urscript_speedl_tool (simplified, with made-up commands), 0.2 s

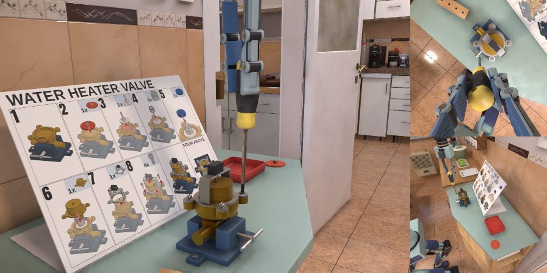R 51 37 511, 1 100 -1, -42 1 91, 33. Base. Camera 1157, -1 23 97, 100 3 0

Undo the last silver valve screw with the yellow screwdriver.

speedl(in_tool([-0.030, 0.034, 0.000, -0.03, 0.03, 2.23]), a=5)
rq_move(212)
set_base([0.000, 0.000, 0.00])
